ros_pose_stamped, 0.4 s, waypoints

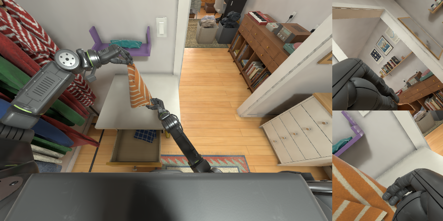R 511 98 1003, 39 89 -24, 89 -43 -15, 40, tips 12 13 104, 18 65 106, 4 65 105, -11 66 102, -23 68 92. L 551 155 1242, 35 -61 -71, -35 61 -71, 0, tips 10 -35 106, 18 -40 105, 4 -42 108, -11 -38 103, -23 -40 92. Base. Head 0 57. Camera 123 3 1529, 54 0 -84, 0 -100 0
right_pose: {position: {x: 0.5105, y: 0.0977, z: 1.0031}, orientation: {x: -0.690, y: -0.377, z: -0.489, w: 0.378}}
right_gripper: {position: 0.0399}
right_thumb: {thumb_x: 0.0123, thumb_y: 0.0128, thumb_z: 0.1041}
right_index: {index_x: 0.0176, index_y: 0.0651, index_z: 0.1058}
right_middle: {middle_x: 0.0036, middle_y: 0.0655, middle_z: 0.1052}
right_ring: {ring_x: -0.0107, ring_y: 0.0663, ring_z: 0.1024}
right_little: {little_x: -0.0230, little_y: 0.0676, little_z: 0.0916}
left_pose: {position: {x: 0.5507, y: 0.1552, z: 1.2415}, orientation: {x: -0.238, y: 0.892, z: -0.371, w: 0.098}}
left_gripper: {position: 0.0000}
left_thumb: {thumb_x: 0.0096, thumb_y: -0.0349, thumb_z: 0.1055}
left_index: {index_x: 0.0177, index_y: -0.0396, index_z: 0.1047}
left_middle: {middle_x: 0.0038, middle_y: -0.0423, middle_z: 0.1077}
left_ring: {ring_x: -0.0108, ring_y: -0.0384, ring_z: 0.1026}
left_little: {little_x: -0.0229, little_y: -0.0398, little_z: 0.0919}
base: {forward: 0.0000, left: 0.0000, turn_left: 0.000}
head: {pan: 0.001, tilt: 1.000}

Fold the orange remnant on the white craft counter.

right_pose: {position: {x: 0.5105, y: 0.0977, z: 1.0032}, orientation: {x: -0.691, y: -0.376, z: -0.489, w: 0.377}}
right_thumb: {thumb_x: 0.0124, thumb_y: 0.0129, thumb_z: 0.1046}
right_index: {index_x: 0.0175, index_y: 0.0651, index_z: 0.1058}
right_ring: {ring_x: -0.0107, ring_y: 0.0655, ring_z: 0.1024}
right_little: {little_x: -0.0234, little_y: 0.0670, little_z: 0.0916}
left_pose: {position: {x: 0.5505, y: 0.1555, z: 1.2418}, orientation: {x: -0.238, y: 0.892, z: -0.371, w: 0.098}}
left_thumb: {thumb_x: 0.0136, thumb_y: -0.0524, thumb_z: 0.1001}
left_index: {index_x: 0.0167, index_y: -0.0323, index_z: 0.1019}
left_middle: {middle_x: 0.0041, middle_y: -0.0344, middle_z: 0.1036}
left_ring: {ring_x: -0.0108, ring_y: -0.0392, ring_z: 0.1025}
left_little: {little_x: -0.0236, little_y: -0.0401, little_z: 0.0918}
base: {forward: 0.0003, left: -0.0004, turn_left: -0.001}
